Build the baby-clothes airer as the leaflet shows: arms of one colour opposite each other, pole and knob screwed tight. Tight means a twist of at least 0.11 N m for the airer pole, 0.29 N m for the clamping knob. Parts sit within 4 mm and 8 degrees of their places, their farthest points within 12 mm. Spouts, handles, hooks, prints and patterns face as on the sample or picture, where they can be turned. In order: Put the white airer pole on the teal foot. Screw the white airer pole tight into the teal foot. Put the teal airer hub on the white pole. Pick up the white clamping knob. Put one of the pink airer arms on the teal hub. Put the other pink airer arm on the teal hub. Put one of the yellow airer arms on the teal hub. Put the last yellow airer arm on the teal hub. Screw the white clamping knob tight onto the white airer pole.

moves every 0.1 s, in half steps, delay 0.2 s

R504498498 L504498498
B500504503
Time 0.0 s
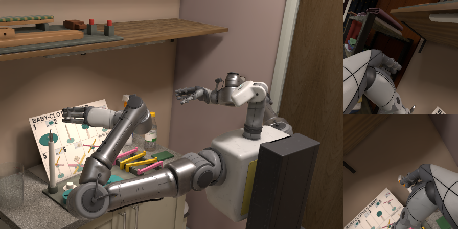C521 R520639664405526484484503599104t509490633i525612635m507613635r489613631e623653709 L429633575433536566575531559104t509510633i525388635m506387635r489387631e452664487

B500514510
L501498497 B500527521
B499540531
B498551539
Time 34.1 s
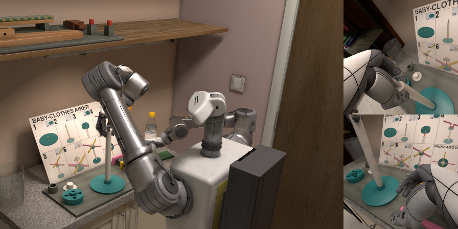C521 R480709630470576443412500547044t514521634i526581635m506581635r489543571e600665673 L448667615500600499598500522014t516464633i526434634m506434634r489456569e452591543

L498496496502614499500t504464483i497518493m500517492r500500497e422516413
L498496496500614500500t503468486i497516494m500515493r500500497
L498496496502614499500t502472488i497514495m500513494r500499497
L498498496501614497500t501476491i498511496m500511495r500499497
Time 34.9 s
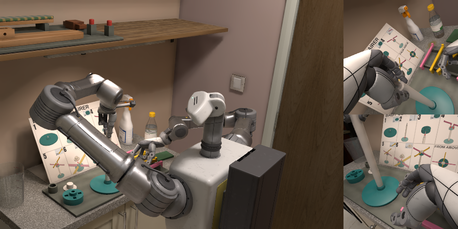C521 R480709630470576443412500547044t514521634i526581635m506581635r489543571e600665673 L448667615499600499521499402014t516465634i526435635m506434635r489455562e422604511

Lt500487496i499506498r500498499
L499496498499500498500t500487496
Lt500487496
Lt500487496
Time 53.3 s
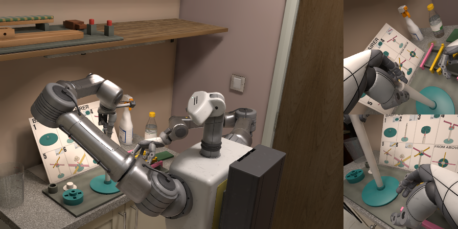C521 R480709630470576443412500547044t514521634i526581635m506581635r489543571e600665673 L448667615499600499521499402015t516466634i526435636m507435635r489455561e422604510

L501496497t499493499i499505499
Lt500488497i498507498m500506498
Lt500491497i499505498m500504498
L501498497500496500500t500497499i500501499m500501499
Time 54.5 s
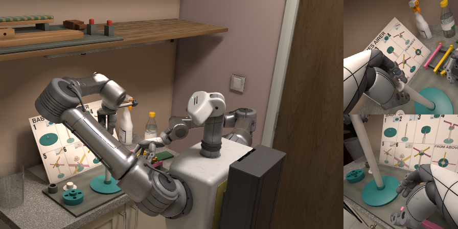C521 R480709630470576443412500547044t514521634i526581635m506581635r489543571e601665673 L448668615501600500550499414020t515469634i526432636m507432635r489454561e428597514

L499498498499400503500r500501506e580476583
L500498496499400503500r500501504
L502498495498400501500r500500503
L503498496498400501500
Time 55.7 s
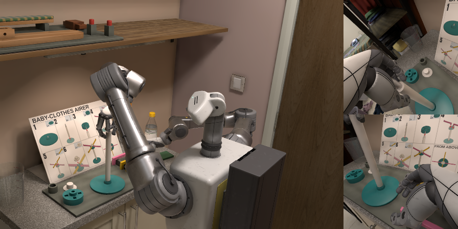C521 R480709630470576443412500547044t514521634i526581635m506581635r489543571e600665673 L448667615500600500576500565030t515473634i526427635m507426635r489457571e457594549

hold
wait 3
L498500496
hold
hold
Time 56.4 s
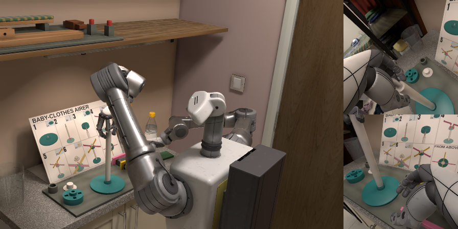C521 R480709630470576443412500547044t514521634i526581635m506581635r489543571e600665673 L448667615500600500576500565030t515473634i526427635m507426635r489457571e457594549

hold
L503498496500504500500t500498500i500502500m500502500
L503498496500508500500t501495500i500505500m500505500
L501498497500512500500t501495500i500505500m500505500
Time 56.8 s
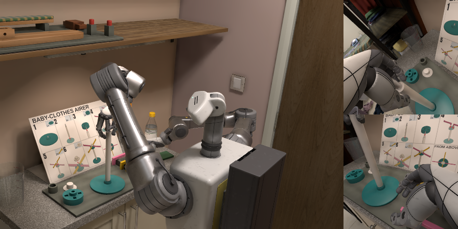C521 R480709630470576443412500547044t514521634i526581635m506581635r489543571e600665673 L448668615500600500576500565029t515472634i526427635m507426635r489457571e457594549

L500498496500520500500t501495500i500506500m500505500
L500498496500542500500t501496500m500504500
L500498496500568500500t501491497i499505498m500504498r500500499e485476460
L500498496500592500500t502478492i498509496m500509495r500500497
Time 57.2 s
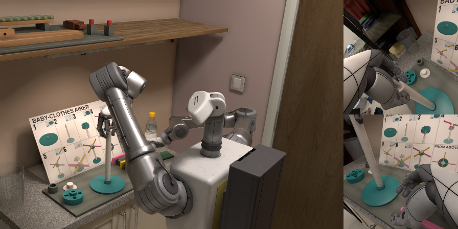C521 R480709630470576443412500547044t514521634i526581635m506581635r489543571e600665673 L448668615500600500586500551018t516468634i526433636m507433636r489457571e456592547

L500498496500606500500t503473489i498512495m499511494
L500496496502612499500t503472488i498513495m499512494r500500497e438488417
L497496495502614499500t503467485i497516494m499515493r500500497
L497496495502616499500t503467485r500500497
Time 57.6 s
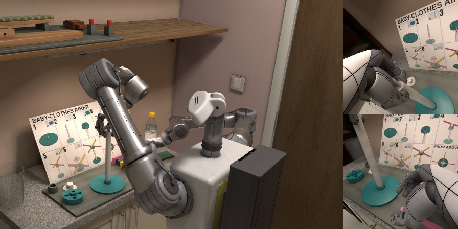C521 R480709630470576443412500547044t514521634i526581635m506581635r489543571e600665673 L448668615500600499600500493014t516464633i526435634m506434634r489457568e451588537

L498496496500616500500t503467485i497517494m500516493r500500497e407546414
L498496496499614498500t503469487i497516494m500515494r500499497
L498496496501612497500t502472489i498515495m500513495r500499497
L498496496503602496500t501476491i498512496m500511495r500499497
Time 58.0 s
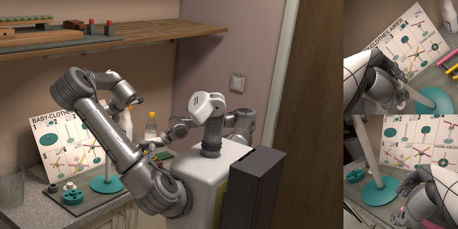C521 R480709630470576443412500547044t514521634i526581635m506581635r489543571e600665673 L448668615499600499563500423013t516464633i526435635m506434634r489457565e435591519

L496496497503586496500t501480493i499510497m500509496r500499498e432592475
L499496498502552499500t500485495i498507498m501507497r500499498
Lt499488496i498505498m500505498r500499499
Lt499490497m500504498r500498499
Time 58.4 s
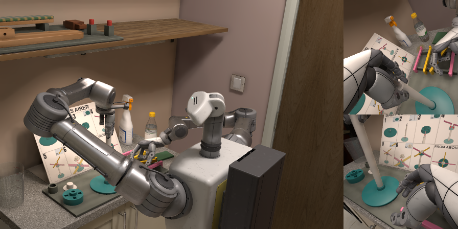C521 R480709630470576443412500547044t514521634i526581635m506581635r489543571e600665673 L448668615499600500502500400014t516465634i526435635m506434635r489455561e419609509

L499496498501500497500t499490497
Lt500486496i499507498m500506498
Lt500481493i499509497m500508496
Lt500484495i499507498m500507497
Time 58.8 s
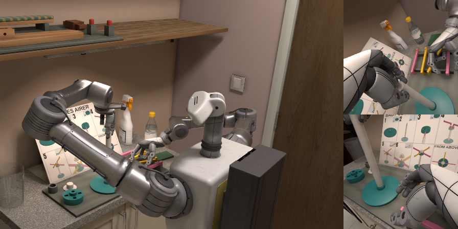C521 R480709630470576443412500547044t514521634i526581635m506581635r489543571e600665673 L448668615500600500498500400015t516466634i525435635m506434635r489453560e417612508

L499496498500496500500t500495499i499502499m500502499
L500496500500488500500t500501500i499499500m500499500
L502496499500466500500t500501500
L501496497500442500500t500501500i500499500m500499500
L503498496500420500500i500499500m500498500
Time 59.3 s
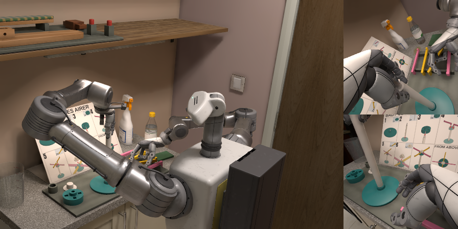C521 R480709630470576443412500547044t514521634i526581635m506581635r489543571e600665673 L448668615500600500502500400016t516467634i525434635m506434635r489453560e417611509

L503498496498406501500t500502500i500496500m500496500e579416548
L501498497499400503500t499504499i500495500m500495500
L499498498499400503500i500496500r500501501
L498498496499400503500t500502500m500497500r500502505e585460579
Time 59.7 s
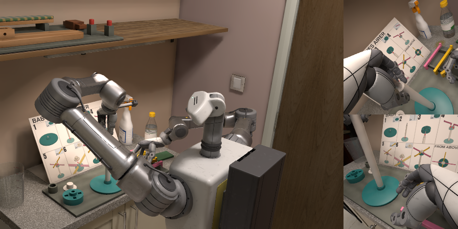C521 R480709630470576443412500547044t514521634i526581635m506581635r489543571e600665673 L448668615501600500558499418022t515469634i525431635m506431635r489453560e433593517

L500500496499400503500i500499500r500503507
L500498496499398503500r500503507
L503500496498400501500i500499500r500501506
L501500497498400501500e555518582
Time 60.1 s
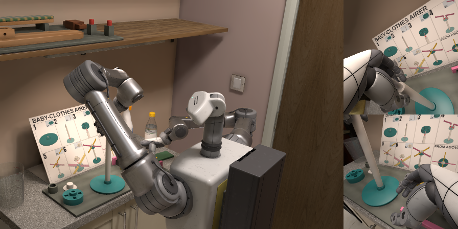C521 R480709630470576443412500547044t514521634i526581635m506581635r489543571e600665673 L448668615500600501597500475028t515472634i525428635m506427635r489456566e448587532

L500500496498402501500r500500503
L502498495498410501500
L503500496500426500500
L503500496500456500500
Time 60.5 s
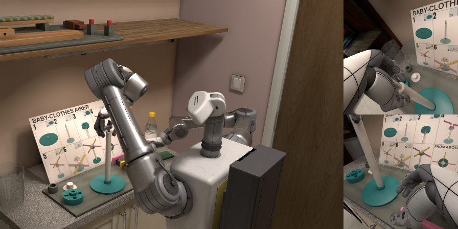C521 R480709630470576443412500547044t514521634i526581635m506581635r489543571e600665673 L447667615500600500590500543028t515472634i525427635m506427635r489456571e457591546

hold
hold
hold
L500498496500504500500t500497500i500502500m500502500
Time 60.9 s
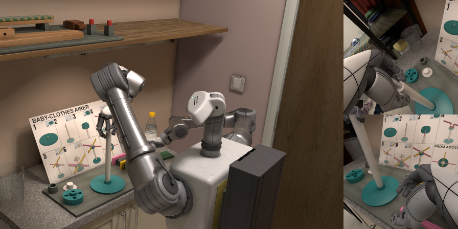C521 R480709630470576443412500547044t514521634i526581635m506581635r489543571e600665673 L448668615500600500575500566028t515472634i525427635m506427635r489457571e458594549

L499500498500508500500t501496500i500503500m500504500
L499500498500512500500t501496500
L501498497500520500500t501496500i500503500m500504500
L502498495500542500500i500503500m500504500
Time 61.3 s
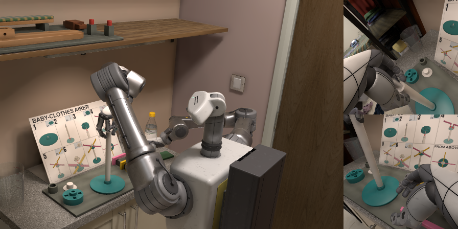C521 R480709630470576443412500547044t514521634i526581635m506581635r489543571e600665673 L448668615500600500578500563023t515469634i525429635m506429635r489457571e458593549

L502498495500568500500t500499500i500503500e487474460
L499498494500592500500t500494498
L500496496500606500500t502477492i499509497m500508496r500500497
L500496496502612499500t504463483i498516493m499515492e438490419
